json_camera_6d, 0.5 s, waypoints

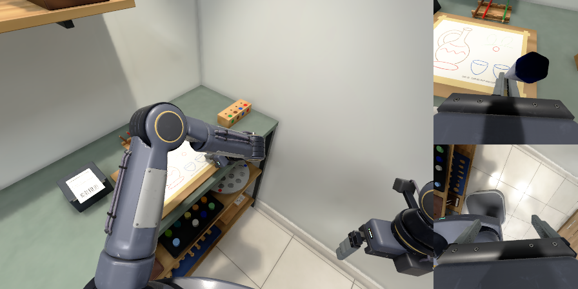R 320 236 417, 0 71 71, 98 14 -14, 110. L -30 42 788, -64 13 76, 57 -59 58, 6. Base. Camera 627, 0 -71 -71
{"right": {"position": [0.320, 0.236, 0.417], "rotation": [0.204, -0.692, 0.693, 0.979, 0.144, -0.144], "gripper": 0.110}, "left": {"position": [-0.030, 0.042, 0.788], "rotation": [-0.524, -0.798, -0.298, 0.567, -0.587, 0.578], "gripper": 0.006}, "base": [0.000, 0.000, 0.000]}

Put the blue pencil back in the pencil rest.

{"right": {"position": [0.320, 0.236, 0.417], "rotation": [0.204, -0.693, 0.692, 0.979, 0.143, -0.145], "gripper": 0.110}, "left": {"position": [-0.029, 0.053, 0.780], "rotation": [-0.529, -0.799, -0.286, 0.566, -0.584, 0.583], "gripper": 0.000}, "base": [0.000, 0.000, 0.000]}
